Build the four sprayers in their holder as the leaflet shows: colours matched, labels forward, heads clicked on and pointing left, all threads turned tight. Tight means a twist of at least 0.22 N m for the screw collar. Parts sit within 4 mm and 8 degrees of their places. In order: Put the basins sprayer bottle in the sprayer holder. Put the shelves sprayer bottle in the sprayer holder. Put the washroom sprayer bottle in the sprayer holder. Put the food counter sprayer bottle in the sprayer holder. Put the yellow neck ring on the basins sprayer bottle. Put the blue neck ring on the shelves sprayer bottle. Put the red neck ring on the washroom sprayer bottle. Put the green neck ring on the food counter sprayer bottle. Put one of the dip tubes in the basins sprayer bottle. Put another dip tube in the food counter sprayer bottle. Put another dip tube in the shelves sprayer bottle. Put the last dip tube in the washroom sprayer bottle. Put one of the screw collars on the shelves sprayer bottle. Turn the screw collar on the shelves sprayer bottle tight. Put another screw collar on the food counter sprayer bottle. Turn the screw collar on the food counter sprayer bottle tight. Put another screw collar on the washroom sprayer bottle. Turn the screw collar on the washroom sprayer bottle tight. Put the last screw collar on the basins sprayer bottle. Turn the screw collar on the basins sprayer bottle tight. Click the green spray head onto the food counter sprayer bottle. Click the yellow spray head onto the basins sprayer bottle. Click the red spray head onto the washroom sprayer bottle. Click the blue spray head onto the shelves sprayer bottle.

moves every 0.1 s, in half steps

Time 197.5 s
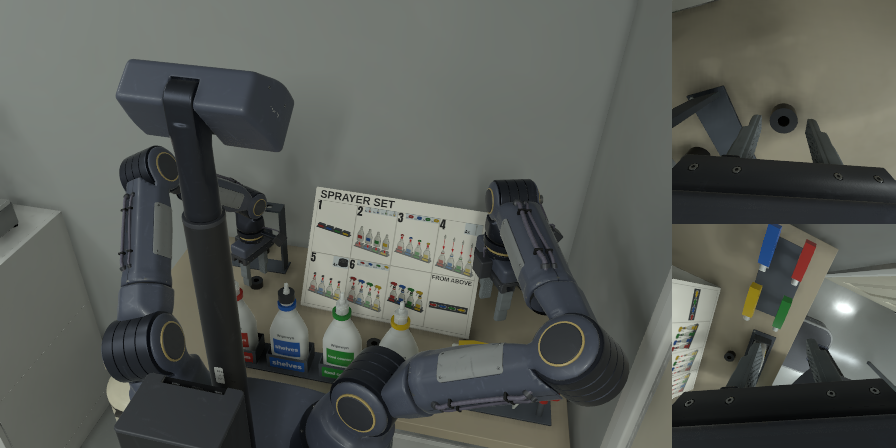C535 R571692456500600500523500403052e574642378 L447755554500600500443500418052e409648505

L498530498
L498526500
L498516500
hold
hold
hold
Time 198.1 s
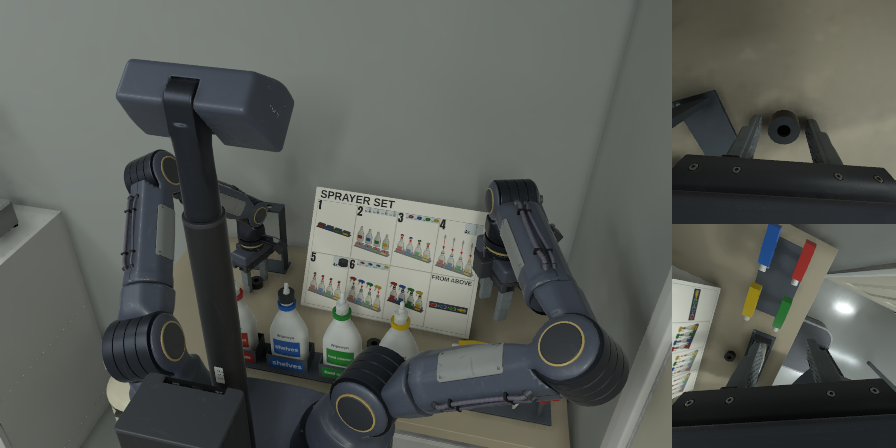C535 R571692456500600500523500403052e574642378 L447760554500600500444500417052e410651507

L498498498500500498500
L498498498500500498460
L498498498500500500460
L498498500500500500460
L498498500500500500460
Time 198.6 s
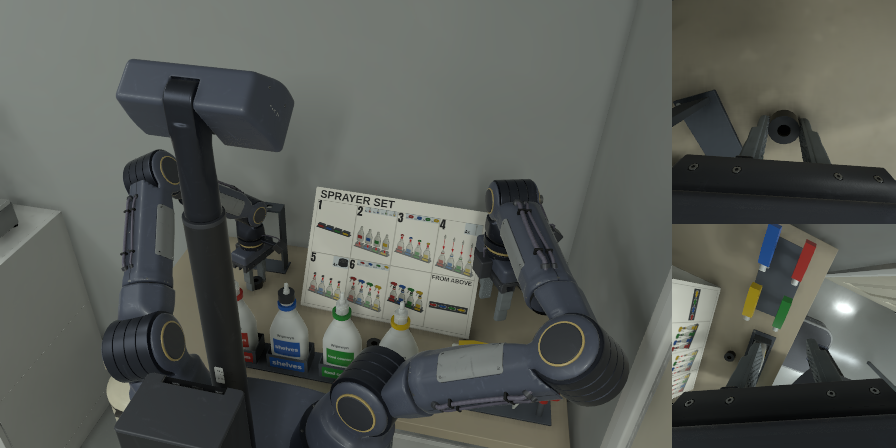C535 R571692456500600500523500403052e574642378 L447760554500600500444500417035e410651506

L498500498500500500465
hold
L501490496500498500500
L503474494500496500500
L510456485502488500500
L521444467500476500500
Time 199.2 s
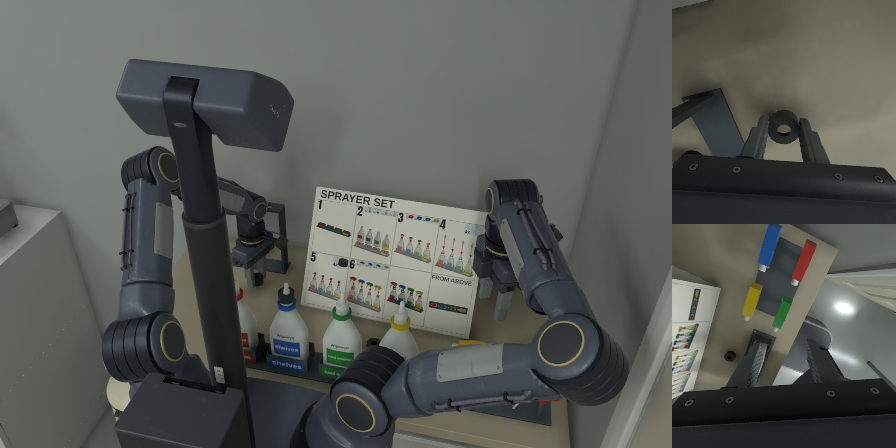C535 R571692456500600500523500403052e574642378 L448755552500600500447500415034e410647504

L536432449500464500500
L548426432500452500500
L554428423498444500500
L559426418498440500500
L558428420498440500500
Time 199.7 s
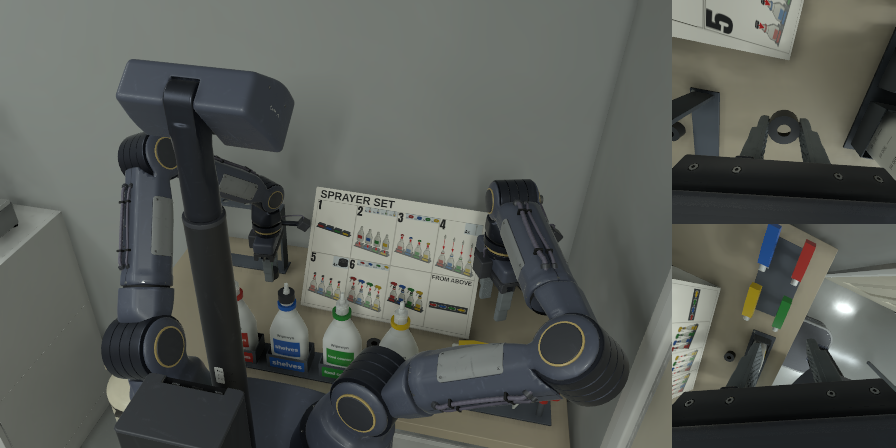C535 R571692456500600500523500403052e574642378 L462735534500600501491501400034e416630490

L558428420500440500500
L559428418500438502500
L556428419498438502500
L556430419498440500500
L558430422500440500500
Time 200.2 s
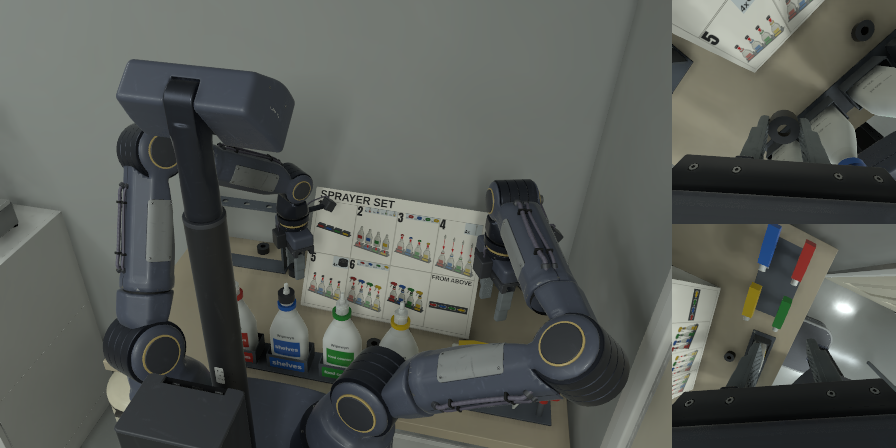C535 R571692456500600500523500403052e574642378 L478716512499600500547501412034e422618474

L556434421500440500500
L556438421500442498500
L552448425500446500500
L544456432498450500500
L540466437498456500500
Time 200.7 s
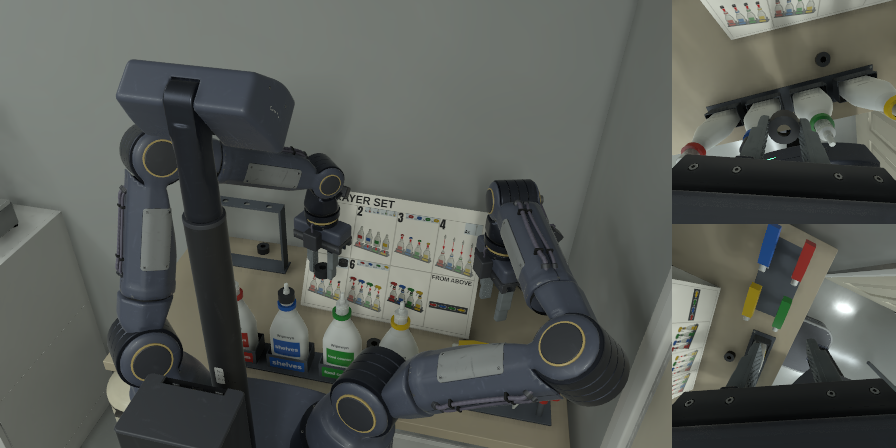C535 R571692456500600500523500403052e574642378 L494700492499600500585501448034e428614461

L534474444500464498500
L529484452500470500500
L524494459500474500500
L517504468500480500500
L507512481500488498500
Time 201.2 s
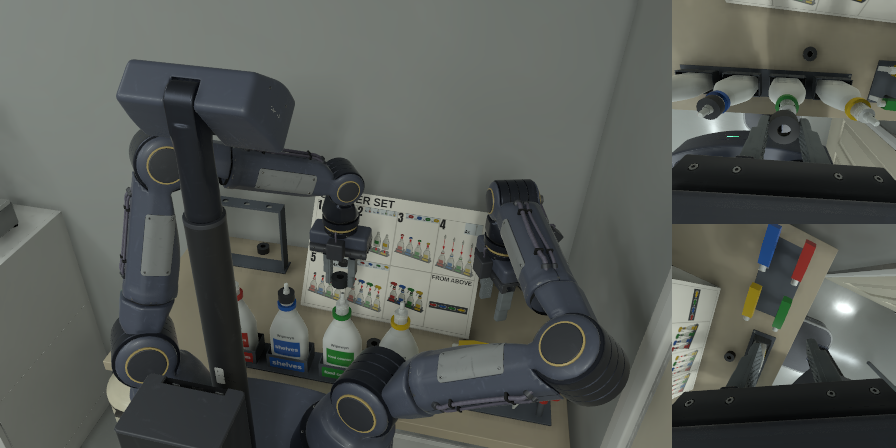C535 R571692456500600500523500403052e574642378 L502697480499600500596501473034e432613456

L501512490
L499506496
hold
L498498500500500500500
L498498500
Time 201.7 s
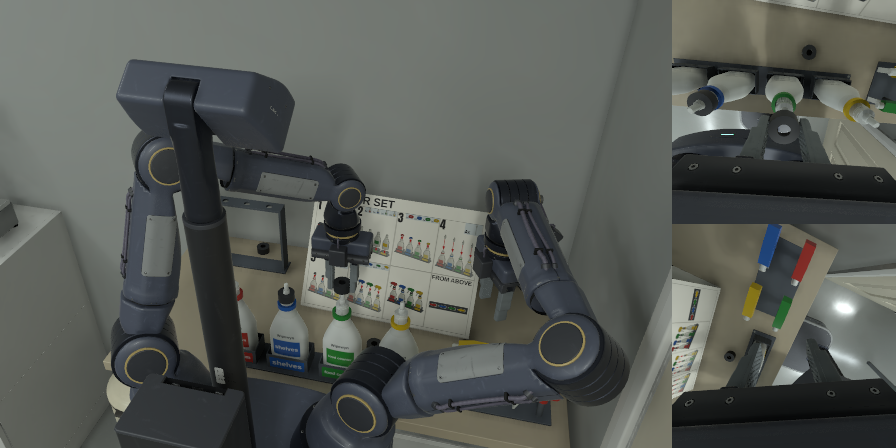C535 R571692456500600500523500403052e574642378 L503699479500600500597500475034e433613456

L498504500
L498514500
L498522500
L498526500
L496528497
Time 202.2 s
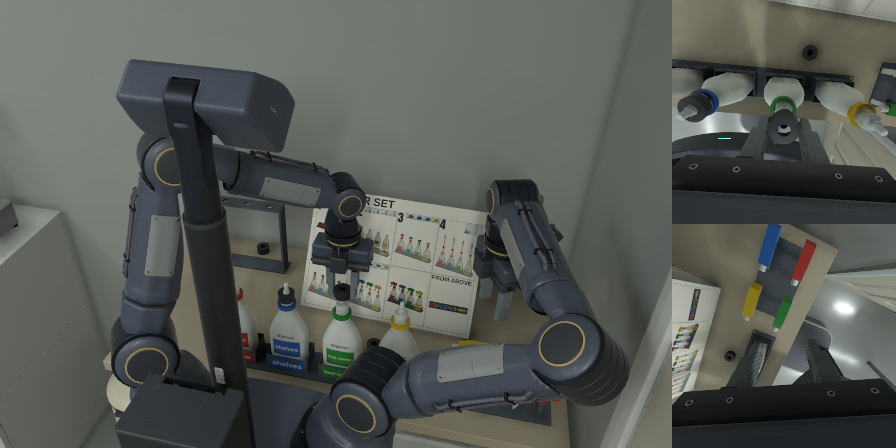C535 R571692456500600500523500403052e574642378 L503704479500600500597500475034e435613457

L496526497
L498520500
L498514500
L496512497
L496510497
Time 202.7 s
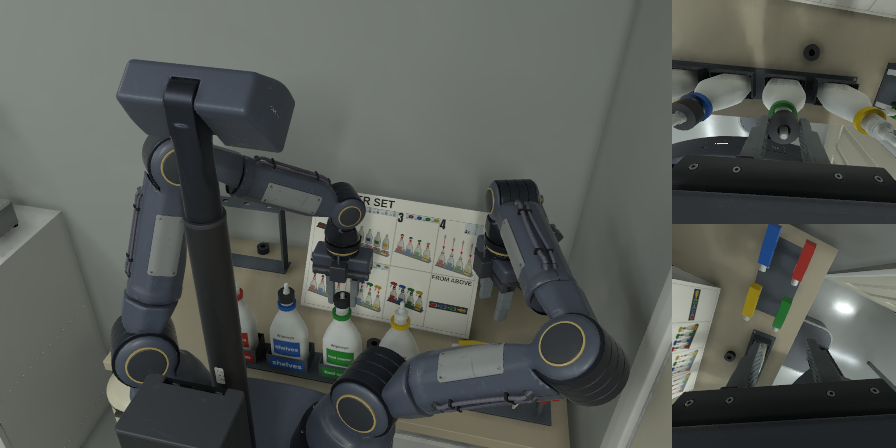C535 R571692456500600500523500403052e574642378 L503709479500600500597500475034e436614458

L496510497
hold
hold
hold
L498504500500546500500
L498504500500592500500
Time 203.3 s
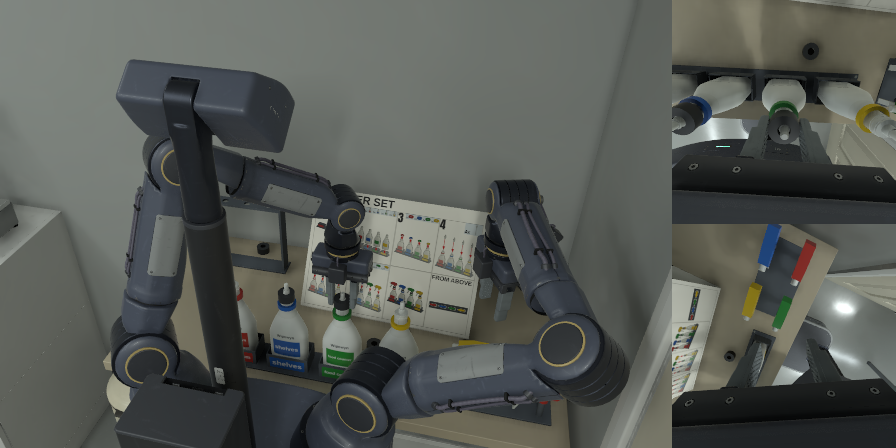C535 R571692455500600500523500403052e574642378 L503709479500600500593500463034e436614459

L498504500500608500500
L498504498500610500500
L496504497500608502500
L496504497500610500500
L496504497500608500500
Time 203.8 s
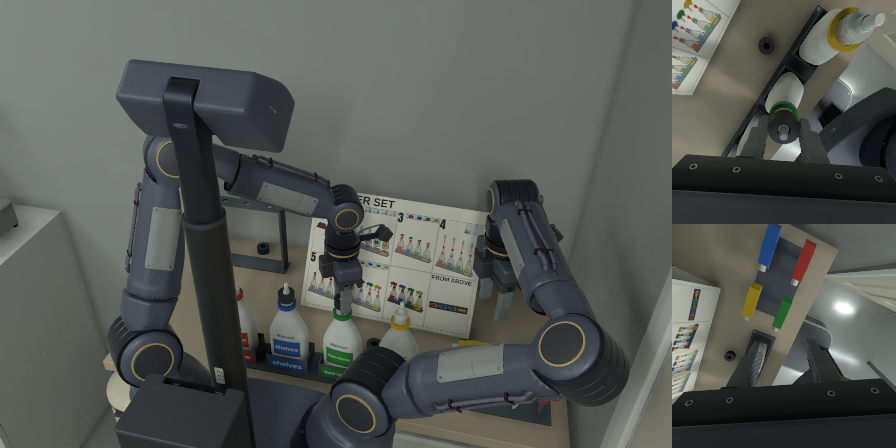C535 R571692456500600500523500403052e574642378 L503710479500600501516501401034e433617467

L496504497500608500500
L498504498500610500500
L496504497500612500500
L496504497500608500500
L496504497500610500500
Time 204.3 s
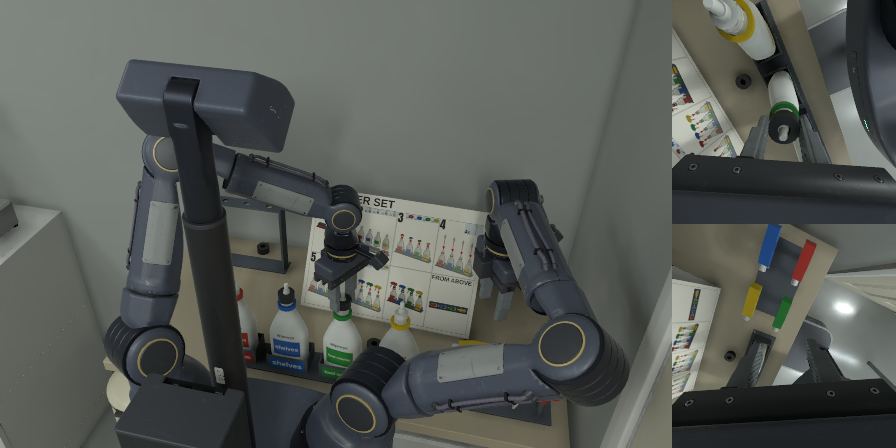C535 R571692456500600500523500403052e574642378 L503710479500600501424501435034e430620475

L496504497500610500500
L496504497498610500500
L496504499498608500500
L496504499500610500500
L496504497500610500500
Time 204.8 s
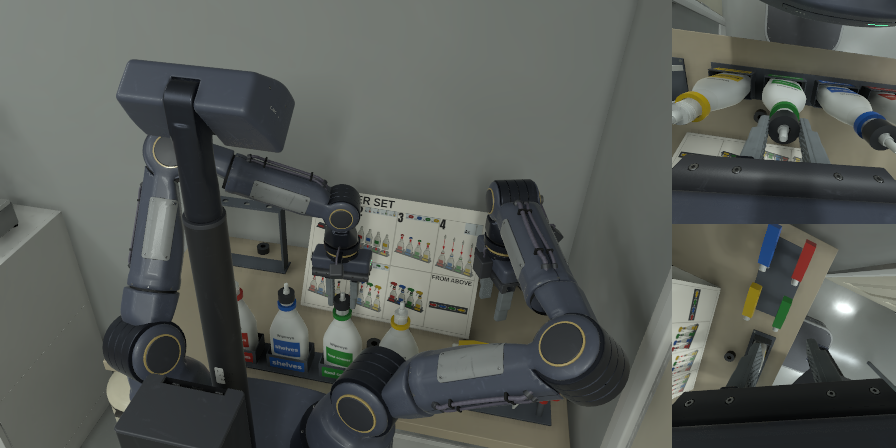C535 R571692456500600500523500403052e574642378 L503710479501600500405501531034e428625483

L496504497500602500500
L496502499500564500500
hold
hold
hold
L498498498
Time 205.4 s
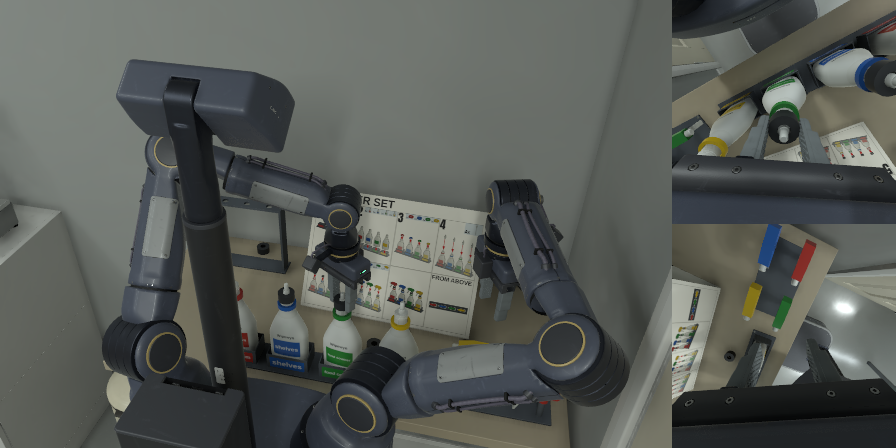C535 R571692456500600500523500403052e574642378 L503710479500600500431500572034e428628487

hold
hold
hold
L496498499500500500512
hold
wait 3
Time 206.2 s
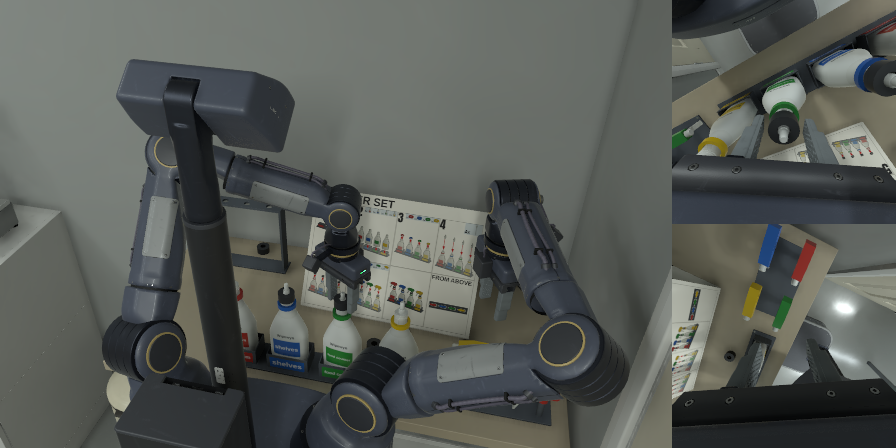C535 R571692456500600500523500403052e574642378 L503710479500600500431500572046e428628487

hold
L498500498500482500500
L498502498500438500500
L498502498500402500500
L496500497500390500500
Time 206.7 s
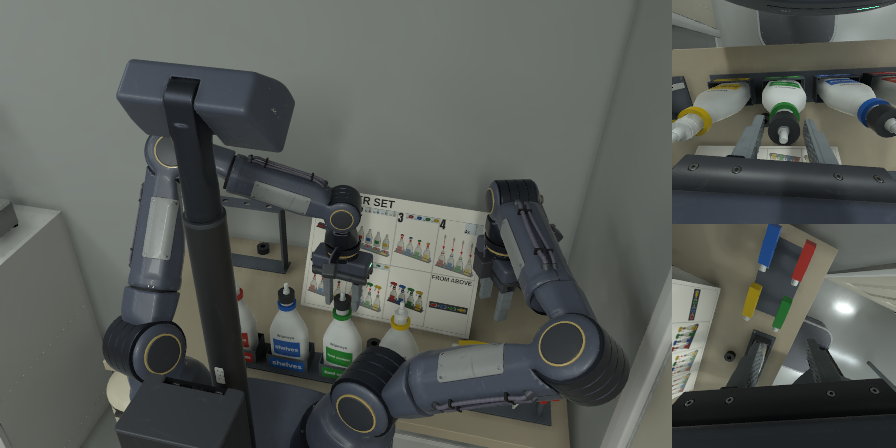C535 R571692456500600500523500403052e574642378 L503710479500600499404500528046e429626484

L496500497502388500500
L496498499502386500500
L498498500500386500500
L498498500500386500500
L498500498500386500500
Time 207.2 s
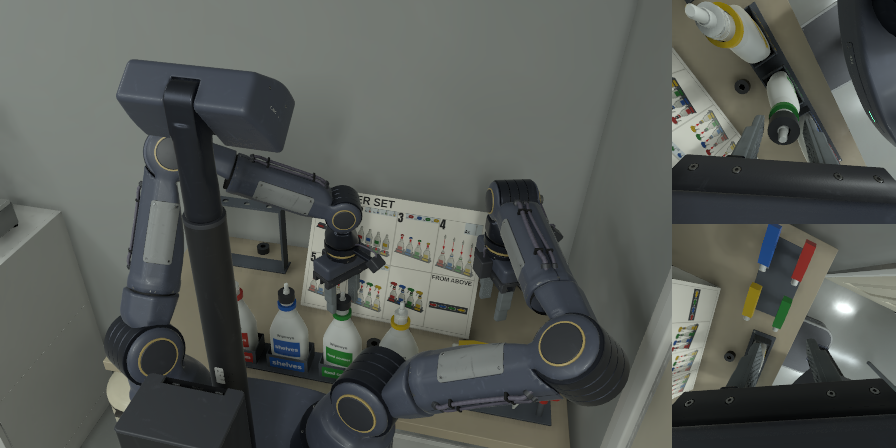C535 R571692456500600500523500403052e574642378 L503710479500600500431500427046e431620475

L498500498502386500500
L496498499502388500500
L496498499500386500500
L498500498500386500500
L498498498500386500500
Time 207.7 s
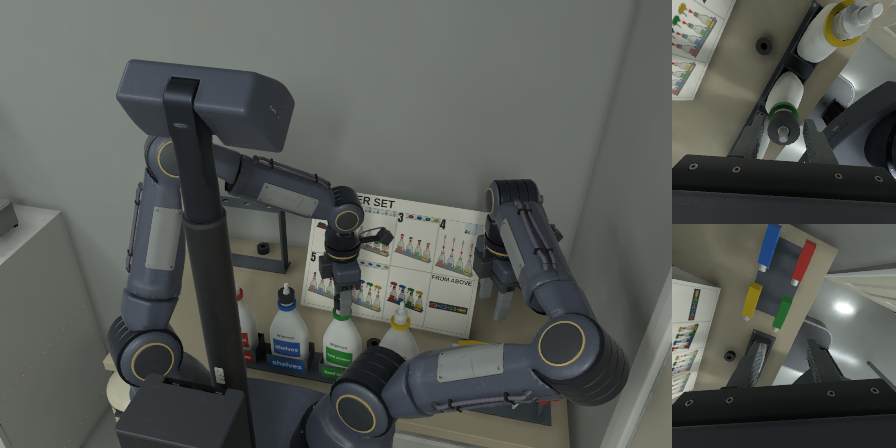C535 R571692456500600500523500403052e574642378 L503711479500600500532500405046e434617466

L498498498500386500500
L496498499500386500500
L496498499500386500500
L498498498502388500500
L498500498502386500500
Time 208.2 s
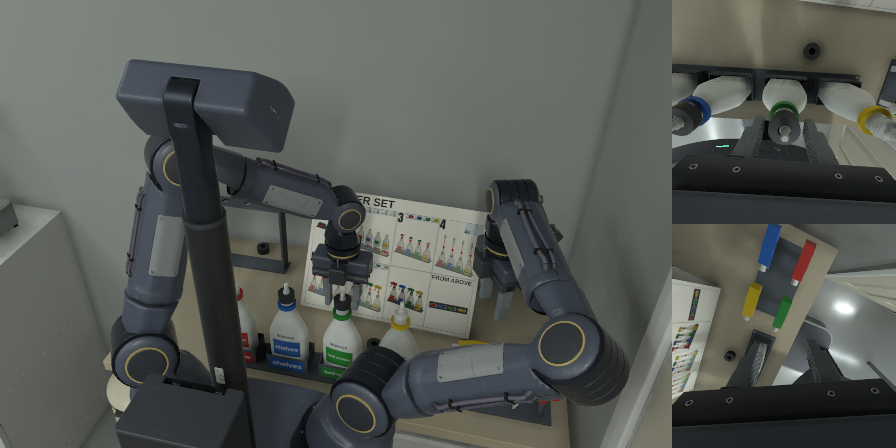C535 R571692456500600500523500403052e574642378 L503710479499600500599501483046e437614458

L498500498500386500500
L496500499500386500500
L498498500500384500500
L498498498500388500500
L496500497502388500500
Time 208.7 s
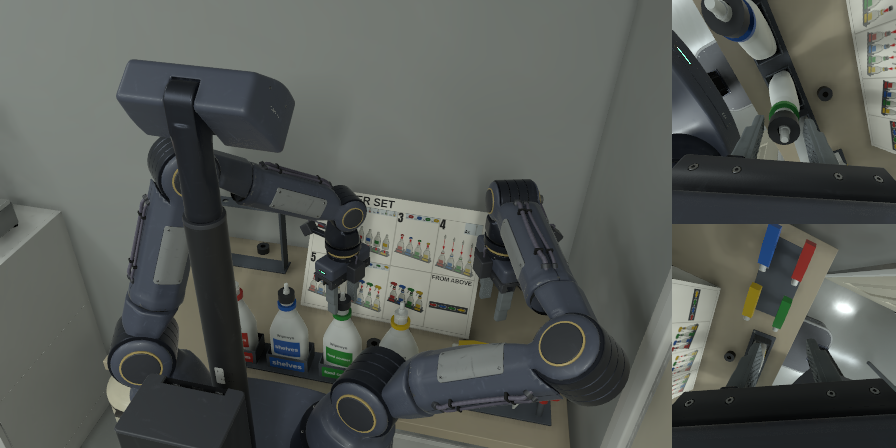C535 R571692456500600500523500403052e574642378 L503710479500600499561501579046e441613450

L496500497502404500500
L498498498500448500500
L498498500
hold
hold
hold
